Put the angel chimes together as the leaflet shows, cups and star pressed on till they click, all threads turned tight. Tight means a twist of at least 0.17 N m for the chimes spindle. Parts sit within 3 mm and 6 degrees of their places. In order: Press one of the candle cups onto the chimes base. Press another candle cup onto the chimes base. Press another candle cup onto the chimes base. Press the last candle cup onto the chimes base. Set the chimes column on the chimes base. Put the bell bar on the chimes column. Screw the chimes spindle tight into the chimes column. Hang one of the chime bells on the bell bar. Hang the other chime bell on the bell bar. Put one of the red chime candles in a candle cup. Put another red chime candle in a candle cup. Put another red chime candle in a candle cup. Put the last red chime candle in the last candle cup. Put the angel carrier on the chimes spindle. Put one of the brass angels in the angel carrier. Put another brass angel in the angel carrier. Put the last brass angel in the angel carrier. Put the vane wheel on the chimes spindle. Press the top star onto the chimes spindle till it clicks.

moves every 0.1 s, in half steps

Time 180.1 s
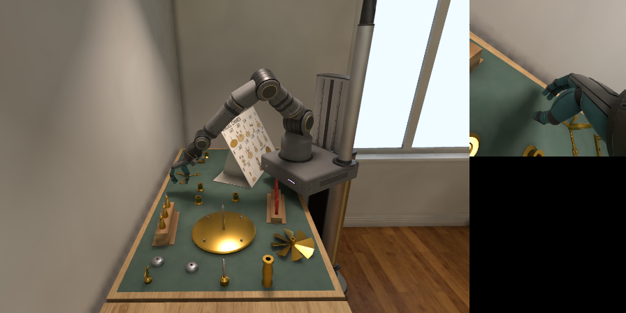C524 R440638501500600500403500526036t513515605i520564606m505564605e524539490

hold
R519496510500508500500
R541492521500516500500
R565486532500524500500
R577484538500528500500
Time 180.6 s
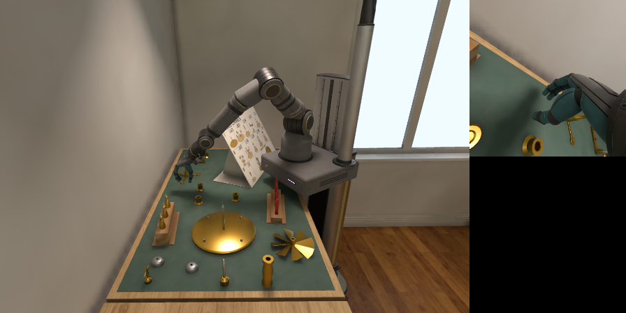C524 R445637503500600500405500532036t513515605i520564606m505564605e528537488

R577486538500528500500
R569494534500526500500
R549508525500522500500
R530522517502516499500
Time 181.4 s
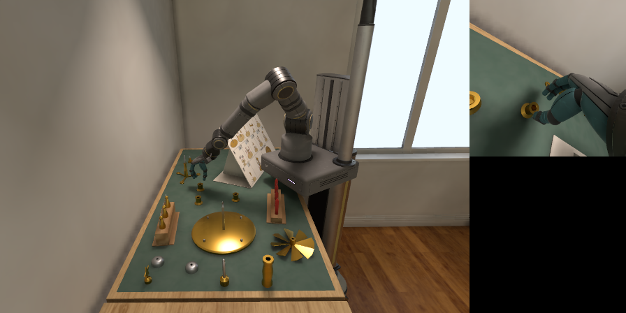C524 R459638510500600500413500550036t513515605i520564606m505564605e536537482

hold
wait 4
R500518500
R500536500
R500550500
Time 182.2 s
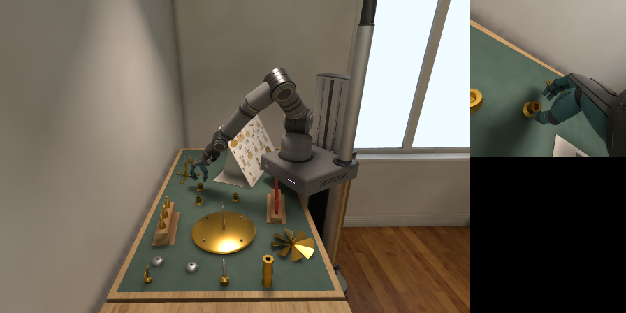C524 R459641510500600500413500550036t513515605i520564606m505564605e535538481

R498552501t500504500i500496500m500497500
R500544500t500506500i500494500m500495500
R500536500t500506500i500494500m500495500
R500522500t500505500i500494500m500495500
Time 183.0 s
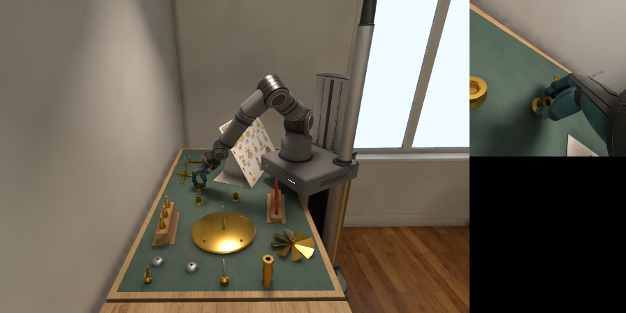C524 R459649510500600500413500550016t513524605i520552606m505554606e530543480

Rt500507498i499497499m500498499
Rt501514495i499495497m500495497
Rt501518494i498492497m499493497
R498490501500498500500t501516494
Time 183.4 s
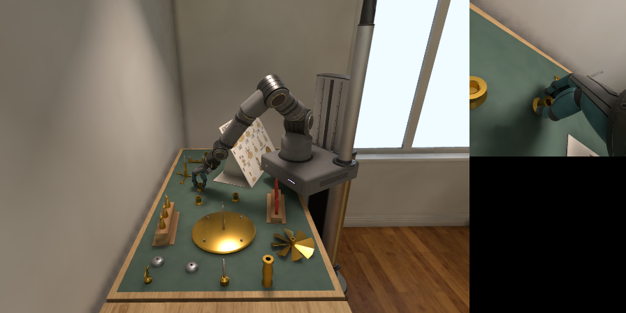C524 R459649510500600500413500550014t513526604i520552605m505554605e530543480

R500470500500496500500i498491497m500492497
R501446492500492500500i499491497
R503422479500484500500t501515495m500491497
R506416451500478500500
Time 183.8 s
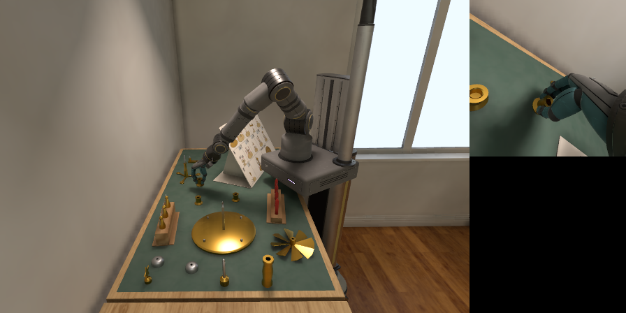C524 R459641508500600500411500545014t513526604i520551605m506554605e534538482

R512428417500472500500
R517450385500470500500
R520474367500468500500
R520490360500470500500
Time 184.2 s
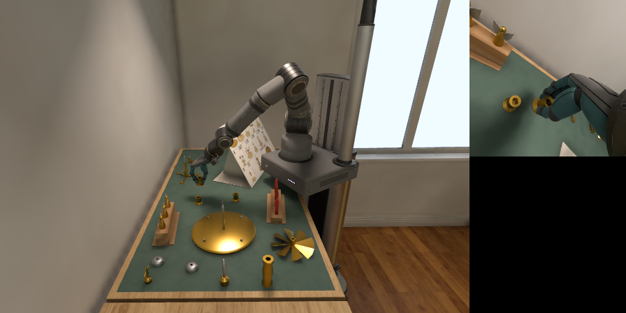C524 R462633490500600500404500529014t513526604i520551605m505554605e545533481

R521498359499470498500
R521500359499468498500
R521500359499468498500
R522500360500468500500
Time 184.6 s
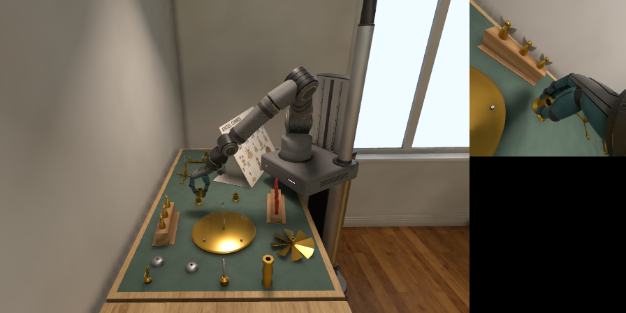C524 R465633466500600500401500512014t513526604i520551605m505554605e552536475

R521498359500468500500
R522498360500468500500
R521498359497468500500
R521500364497470500500
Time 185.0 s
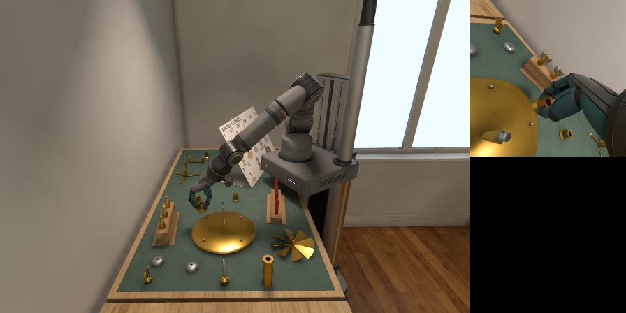C524 R469632443500600500400500494014t513526604i520551605m505554605e555541471

R518502371498472501500
R515512389498474501500
R513528415500478500500
R508540444499482498500
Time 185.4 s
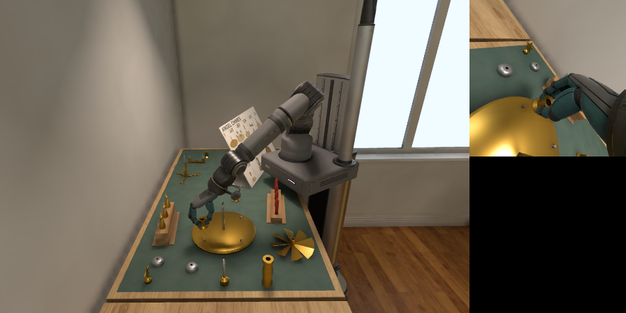C524 R472635425500600501402500480014t513526604i520551605m505554605e555546467

R504544471499486498500
R503534487498490501500
R500520497498494501500
hold
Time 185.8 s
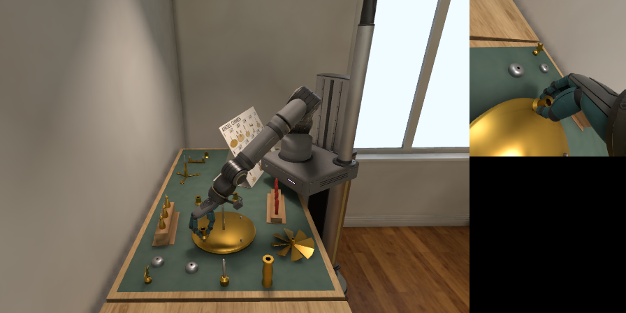C524 R473641422500600500403500474014t513526604i520551605m505554605e553550465

hold
hold
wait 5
R501504502501500502500
R504510502501500504500
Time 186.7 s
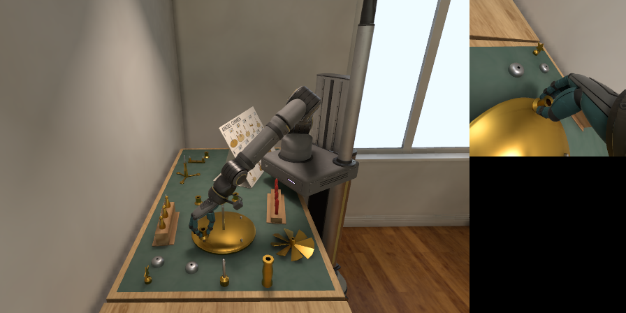C524 R473641422499600500403499474014t513526604i520551605m505554605e553550465

R504516502
R501518502501500504500
R498516501
R498514501
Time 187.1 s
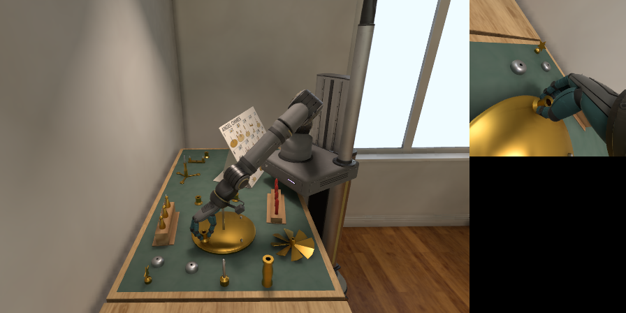C524 R473644423497600501403497474014t513526604i520551605m505554605e554552464

hold
hold
Rt502515495m500491496
hold
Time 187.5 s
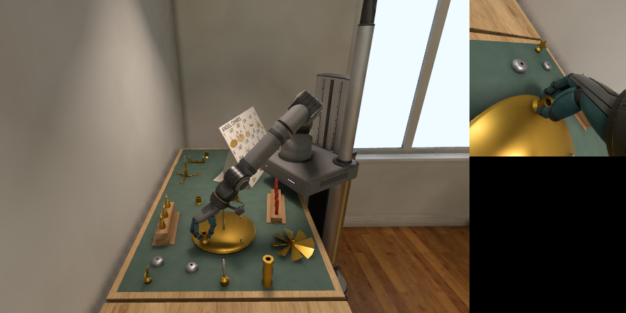C524 R473645423497600501403497474014t513526604i520551605m506554605e554553464

hold
R500508503
R500516503
R500524503
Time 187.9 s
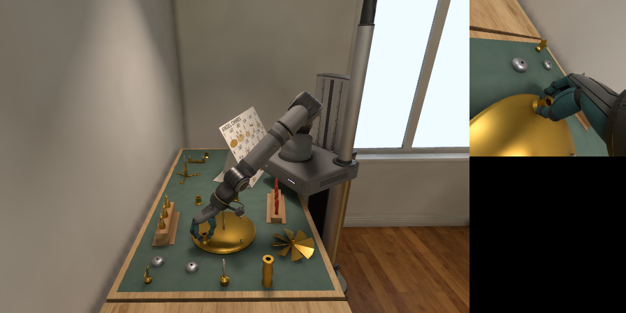C524 R473646423497600501403497474013t513526604i520551605m506554605e554553463

R500524500
R500528500
R501532502
R503534500t501517495m499493498
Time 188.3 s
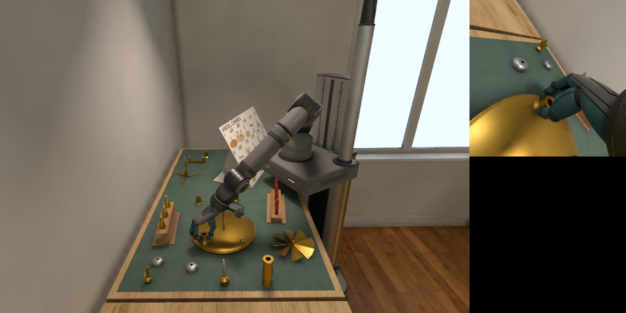C524 R472647423496600500403496474014t513524604i520549605m506552603e553555463

R504536502
R504536502
R504536502502500496500t501517495i499494498m500495500
R503526503t501511497i499497499m500497501
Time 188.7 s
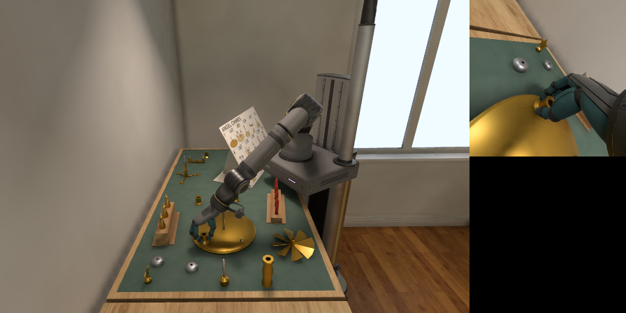C524 R472647422496600500403496474014t513524604i520549605m505552602e553555463

R504514505t501508498i499498500m500499502
R504502505
R504494505
R503490503
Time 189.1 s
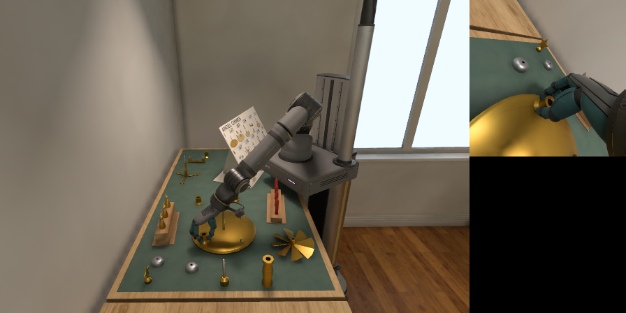C524 R473647422497600500403497474015t513525604i520551606m505554605e554554463

R501490502t500509498i499495498m500495499
Rt500509498i499494498m500493498
Rt500509498m500492497
Rt500510498i499493498
Rt500511496m500491496
Rt500512496i498492497
hold
Rt500507498i499496498m500495498
R500498503t500500501i501500500m500500501
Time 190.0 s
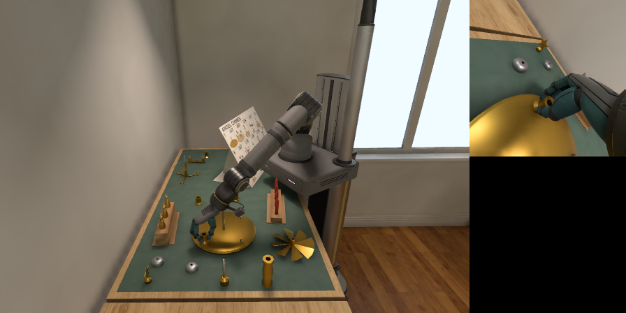C524 R473646422497600501403497474015t513525605i521551605m505555606e554553463

R500500503t500499500i501501500m500501500
Rt500499500i500502500m500502500
Rt500498499i500502500m500502499
Rt500497500i500503500m500503500
Rt500492500i499509500m500507500
Rm500505500
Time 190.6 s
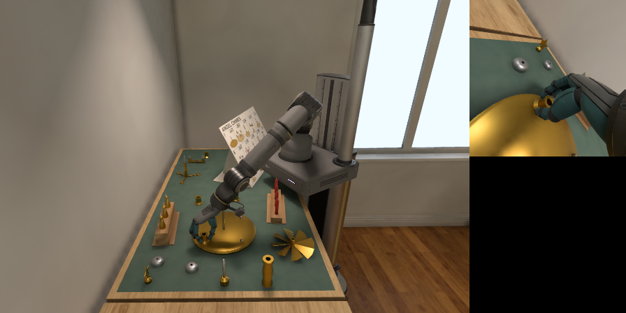C524 R473646423497600501403497474024t513522605i521556606m505560606e554553463

R498496501m500502500
R498482501
R500462503
R497438513
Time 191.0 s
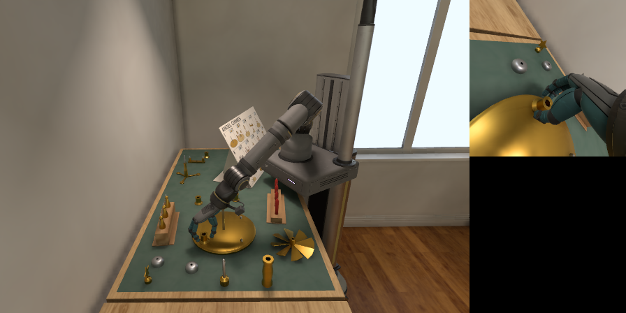C524 R473644423497600501403497474032t513517605i520562605m505562606e554552464

R494424528m501500500
R485434564
R478456596500500497500
R472480621
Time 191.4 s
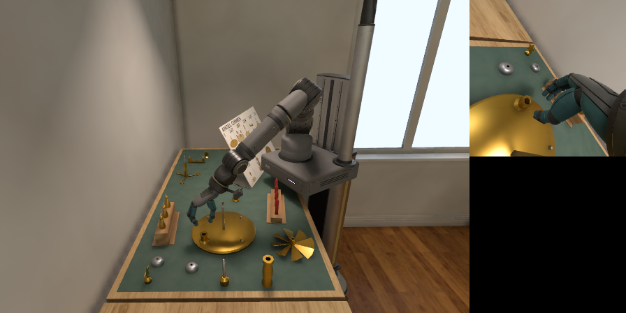C524 R471633430497600500403497474033t513517605i520562605m506562605e554542470

R470492631
R470496633499500498500
R471496635
R471496635
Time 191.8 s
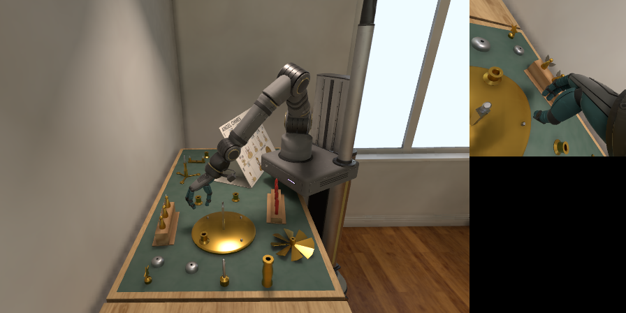C524 R467632452498600500403498474033t513517605i520562605m506562605e545532482

R471496632500500497500
R472496627
R474500617
R477510599
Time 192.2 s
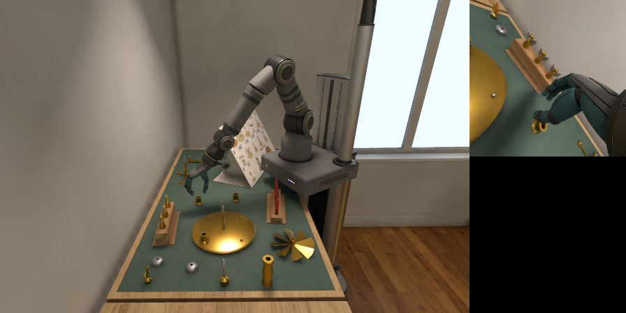C524 R462632473499600500403499474033t513517605i520562605m506562605e536526498

R482520579
R488530551
R493534529
R496528511
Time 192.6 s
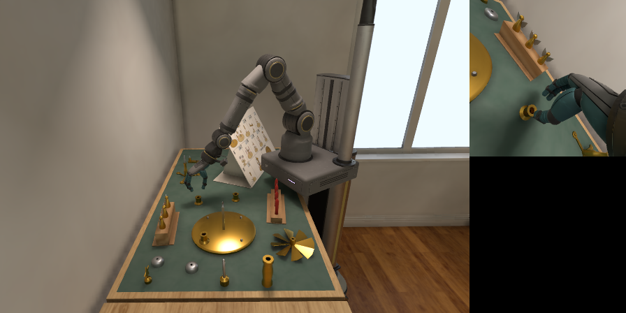C524 R460636483500600500403500474033t513517605i520562605m506562605e530527505

hold
hold
R500500500
hold
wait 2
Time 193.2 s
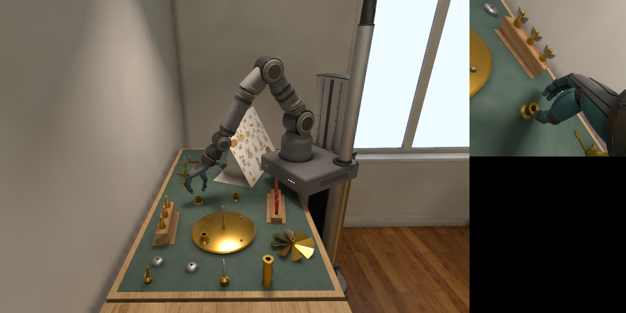C524 R460638483500600500403500474033t513517605i520562605m506562605e529528505

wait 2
R500518503
R501536504
R501552504
R501554502t500503500i500497500m500497500e462530498
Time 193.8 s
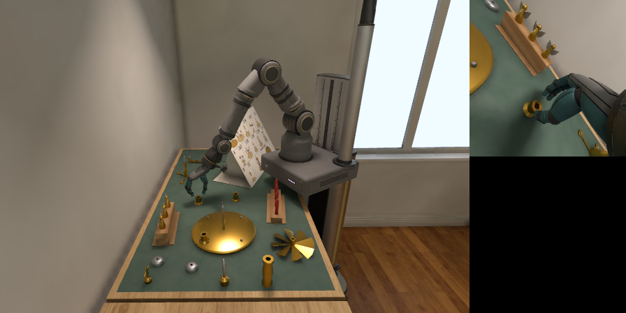C524 R460643484500600500403500474033t513517605i520562605m506562605e526530504

R500546500t500505500i500494500m500494500e467526498
R500534500e474522500
R500520500t499504500i500494500m500494500e487514497
Rt499504500i500494500m500494500e493506498
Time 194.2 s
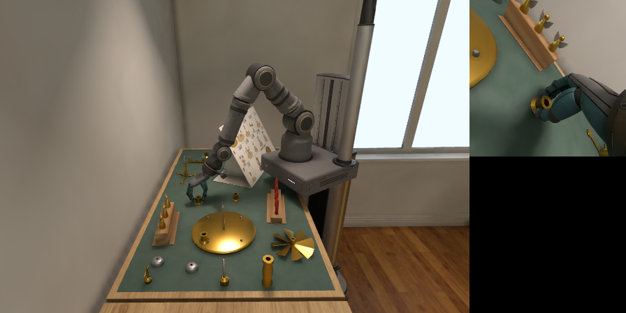C524 R460649484500600500403500474022t513522605i520556606m506556606e521534503

Rt500504500i500494500m500494500
Rt500499500m500499500
Rt501506498i500497498m499497498
Rt501513496i499495498m499495497
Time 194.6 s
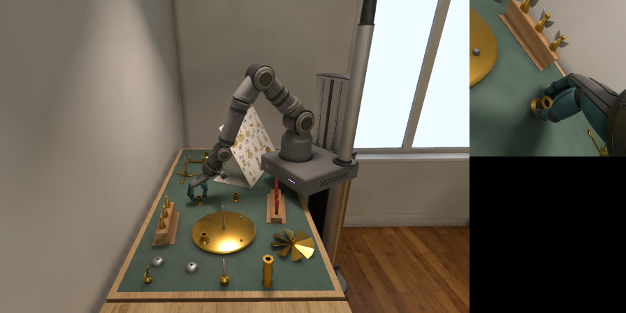C524 R460649484500600500403500474017t513522605i520552606m506552605e521534503

R498490501499498498500t502518495i499494498m499493497
R498472501
R499446498500496500500i499491497
R499422493500492500500i498490497m500493497
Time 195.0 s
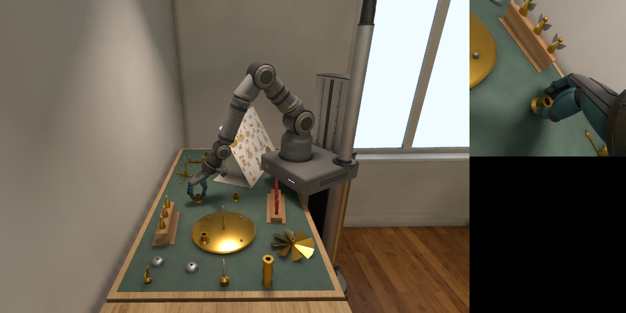C524 R460646484500600500404500473014t513525604i520553606m505552605e523532505

R498400481500488500500
R495388463500484500500
R492390437500484500500
R489406408500482500500
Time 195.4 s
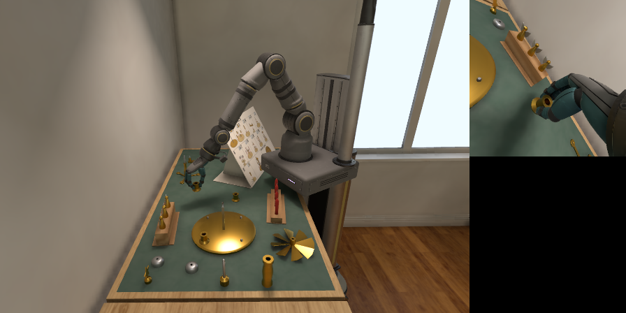C524 R459629479500600500406500466014t513525604i520553606m505552605e532524509

R487434386502482499500
R486460372500482500500
R491480365500482500500
R501490362500484500500
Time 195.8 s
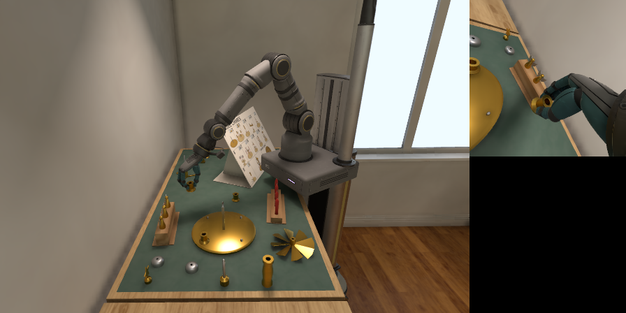C524 R457620459500600500410500457014t513525604i520553606m505552605e534525502

R522496369500484500500
R547498374500484500500t500515495
R573500391498482501500
R596500409497482500500
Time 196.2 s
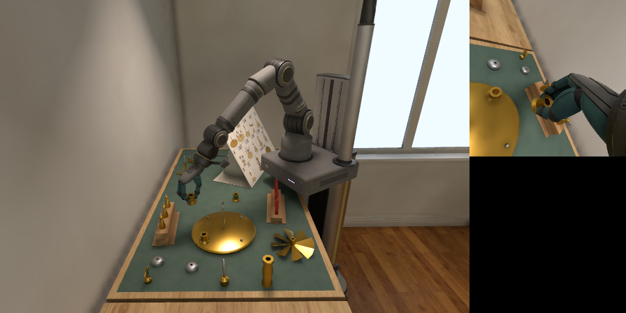C524 R463620438500600501414501448014t512525604i520552606m505552605e537529492

R613500430497482500500
R626500449499482498500
R632508459500484500500
R630520466500484500500
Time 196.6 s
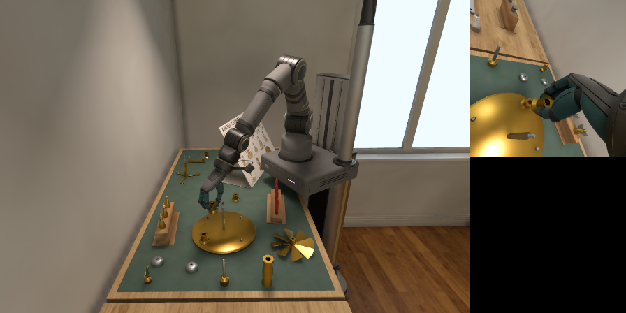C524 R483620428500600500420500440014t512525604i520552606m505552605e547526489

R616542472500484500500
R595562477500484500500
R565578485502486499500
R539582491502488499500
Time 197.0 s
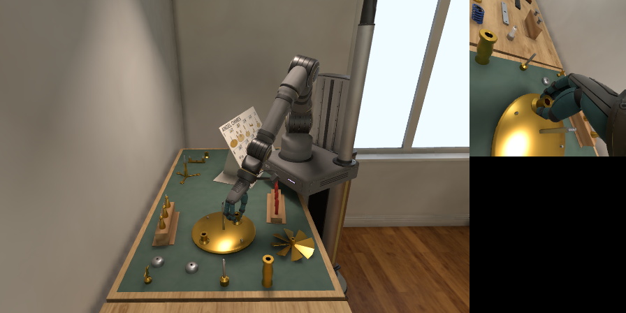C524 R500629423500600500426500433014t512525604i520552606m505552605e556527484

R519572498499490498500
R508558501499492498500
R501540502
hold
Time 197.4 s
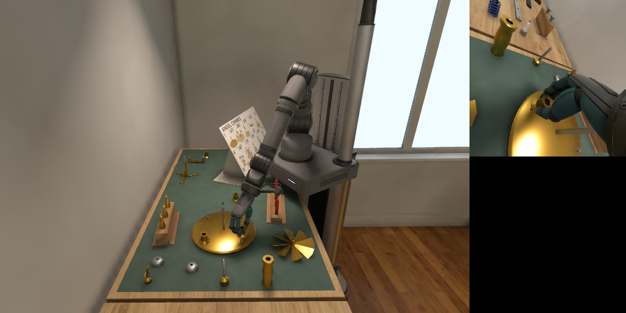C524 R503640423500600500429500430014t512525604i520552606m505552605e553532479

R498508501
hold
hold
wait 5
R498504504500500503500
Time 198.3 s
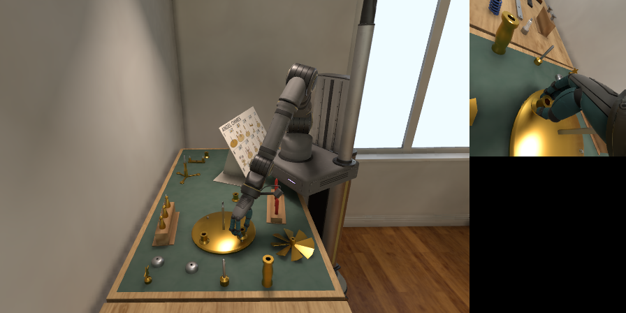C524 R503641423500600500429500429014t512525604i520552606m505552605e553533478

R498510507498500504500
R498516507
R498516507
R497514503498500501500
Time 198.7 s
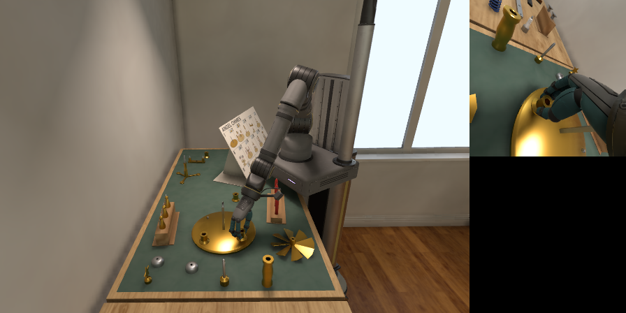C524 R502643423499600499429498429014t512525604i520552606m505552605e554534477

R498510501
R498506501
hold
hold
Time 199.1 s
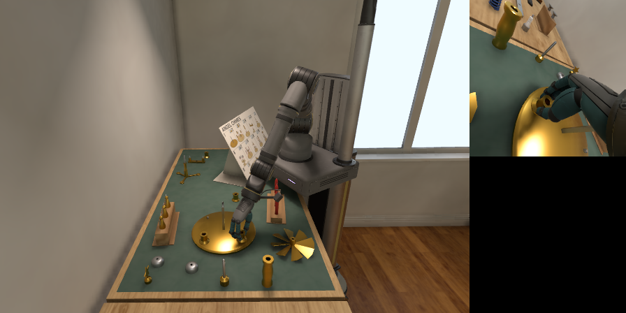C524 R502645423498600499429498429014t512525604i520552606m505552605e554535476

hold
hold
R498508501
R498516501t502515495i499490496m500494498
R498524501
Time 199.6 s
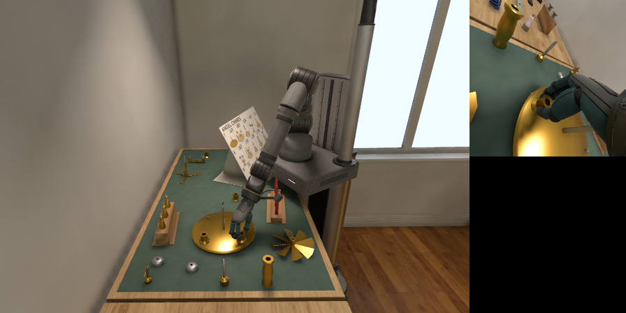C524 R502646423498600499429498429014t512525604i520552605m505552605e554536475

R500524503
R500528503
R500532503i498493498m500493497
R501536504
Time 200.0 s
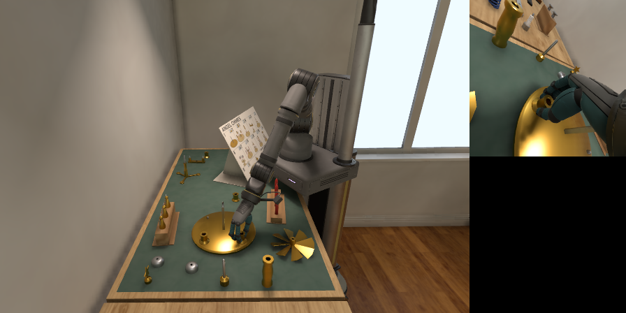C524 R502647423498600498429496430014t512523604i520550604m505550603e553537474

R501536504
hold
Rt503516496i499494498m500495501
R504522505t502511498i500497499m500498502
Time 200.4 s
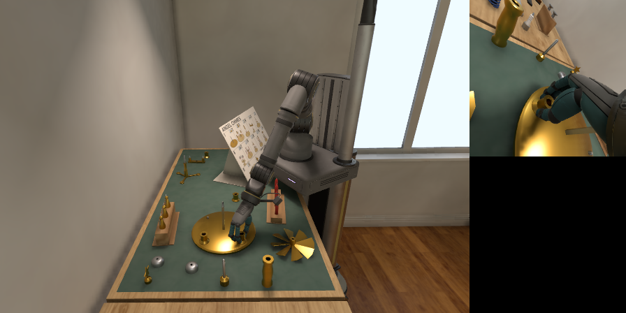C524 R502647423497600497429496430015t511522604i520550605m505550601e553538474

R504510505t502508499i500499500m500499503
R504500505
R502490506
R502488506
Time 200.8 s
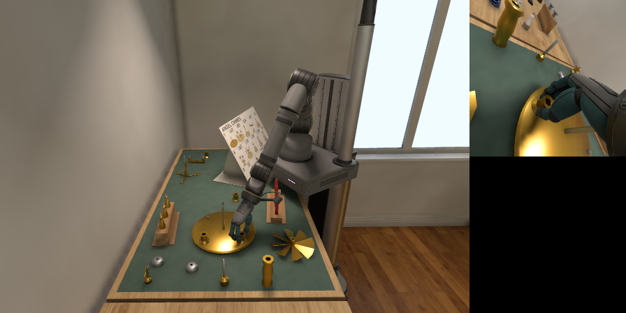C524 R502646423498600499429498430016t512523604i520552605m505551605e553536475

R501490504t501508498i499496498m500497499
R501492502t501508498i499494498m500495498
Rt501508498i499493498m500494497
Rt501509498i499492498m500493497
Rt502510497m500492496
Rt502511497
Rt502512496i498492497m499491496
R501496502t501506498i499496498m499496498
R501498502t500499500i501500500m500500501
Ri500501500m501501500
Rt500498500i500502500m501502500
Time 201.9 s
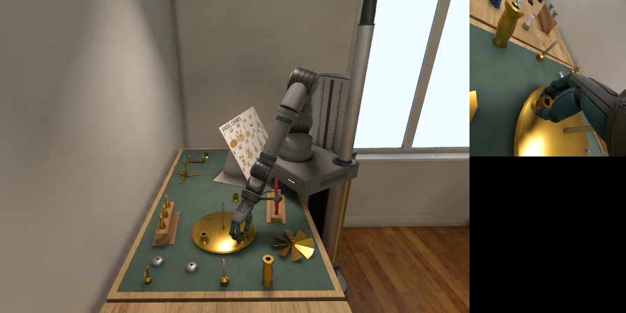C524 R502646423498600499429498430018t512523604i521554606m506553606e554536475

R500500500t500498500m500502499
Rt500497500i500502500m500502499
R498500501t501494500i500507500m500508500
Rt501495500i499507500
hold
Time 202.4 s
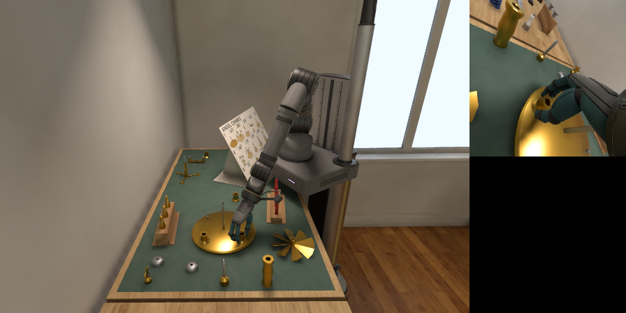C524 R502646423498600499429498429030t512518604i521560605m506560605e554536475

Rm499501500
R498490501
R498470501
R501448507500506500500
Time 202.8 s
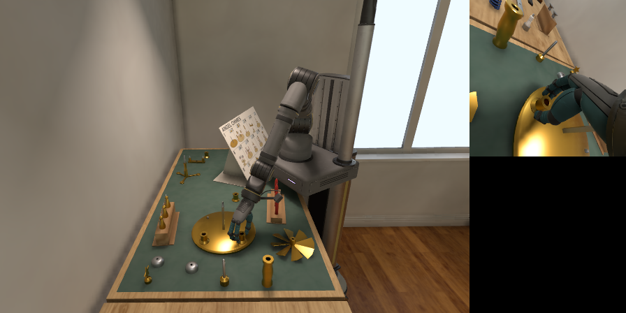C524 R502645423498600499429498429032t512517604i520562605m505562605e554535476

R504428517501520502500
R513432538504534502500
R524450561507544502500
R531472578507550502500
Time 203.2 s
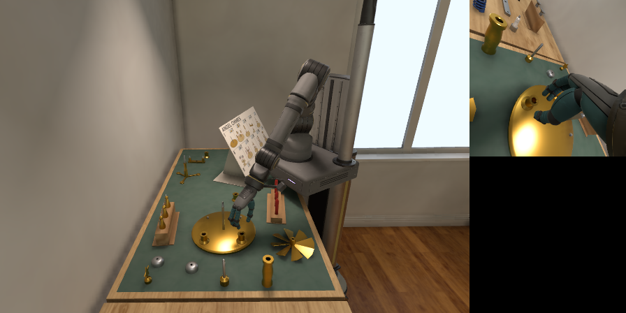C524 R504634428497600501420499440032t512517604i520562605m505562605e565530480

R532486590507552502500
R529494595505552503500
R526496598505550503500
R517498600507550502500e578522516
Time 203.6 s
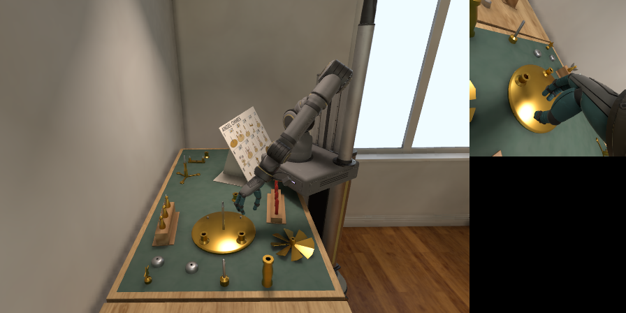C524 R509633443497600505406499466032t512517604i520562605m505562605e583532482

R507498600508550501500e561520515
R494498600508552501500e542518507
R483498599508552501500
R472498598507550499500
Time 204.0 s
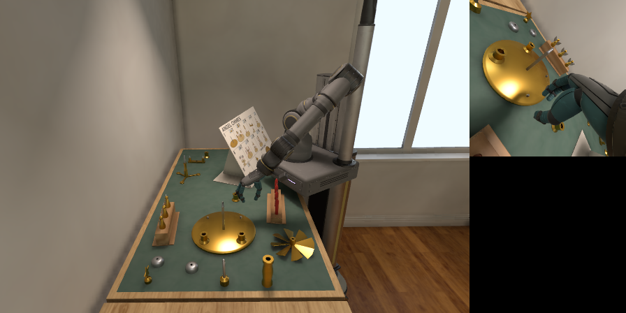C524 R510632460499600509400499494032t512517604i520562605m505562605e591535484

R462500596507550499500
R452500593509550498500
R449500589509550498500
R449504583506548498500
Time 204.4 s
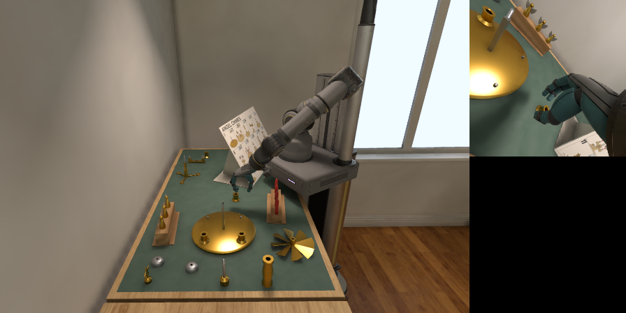C524 R503632475503599513402500522032t512517604i520562605m505562605e588537480

R453514578506546498500
R463526562506542498500
R475536539506534498500
R487534519503524497500
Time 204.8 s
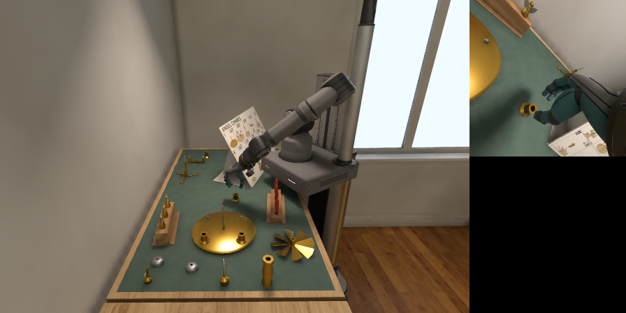C524 R497636486508599515411500545032t512517604i520562605m505562605e580541473

hold
hold
R498502501
hold
hold
